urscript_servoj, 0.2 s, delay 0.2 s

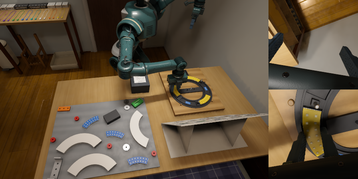R joints 76 68 -77 109 -99 87 -85, 444 -336 49, 10 -1 -99, 82 57 8, 29. L joints 125 41 -97 107 -60 98 -113, 388 150 266, 0 0 -100, 0 100 0, 110. Torso joints 268. Base. Camera 481 -1032 792, -28 59 -76, 90 44 1
servoj([1.3177, 1.1926, -1.3515, 1.8963, -1.7358, 1.5152, -1.4847]) # right
rq_move(189) # right
servoj([2.1803, 0.7069, -1.6901, 1.8614, -1.0483, 1.7061, -1.9774]) # left
rq_move(0) # left
set_torso([0.268])
set_base([0.000, 0.000, 0.0000])

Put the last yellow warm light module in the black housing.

servoj([1.3241, 1.1374, -1.3589, 1.8154, -1.6924, 1.5823, -1.5124]) # right
rq_move(255) # right
set_base([0.000, 0.000, -0.0002])
